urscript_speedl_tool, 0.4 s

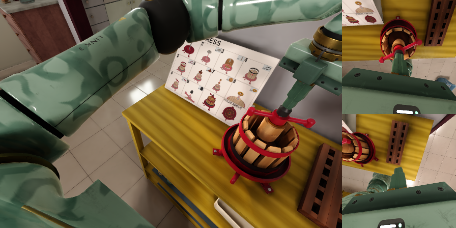R 473 198 41, 7 97 25, 95 0 -30, 0. L 271 255 259, 1 100 0, 53 -1 -85, 0. Base. Camera 1331, 0 75 66, 100 0 0

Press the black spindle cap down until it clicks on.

speedl(in_tool([0.000, 0.000, 0.000, 0.00, 0.00, 0.00]), a=5) # right
rq_move(255) # right
speedl(in_tool([0.005, 0.000, -0.040, 0.00, 0.03, 0.00]), a=5) # left
rq_move(228) # left
set_base([0.000, 0.000, 0.000])
